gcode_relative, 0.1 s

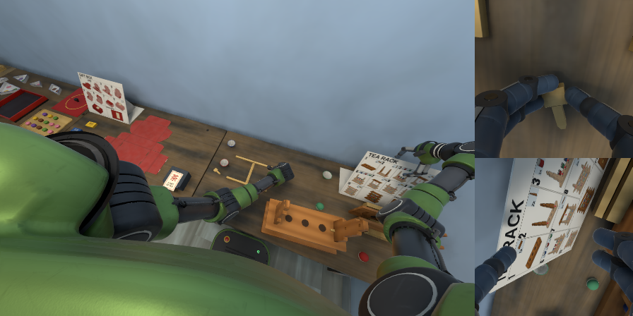R 681 -592 1070, 8 -4 -100, -92 -38 -6, 73, tips 0 -46 146, 12 45 146, -12 45 146. L 546 -85 810, -2 0 -100, 100 -2 -2, 12, tips 0 19 145, 12 -5 145, -12 -16 147. Base. Camera 99 19 1720, 48 17 -86, 33 -94 0

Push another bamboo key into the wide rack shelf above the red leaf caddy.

T1 G91 G1 X0.0 Y0.0 Z0.0 A0.0 B0.0 C0.0 S74.0
T2 G91 G1 X-12.5 Y5.9 Z12.7 A0.8 B0.6 C0.0 S0.0
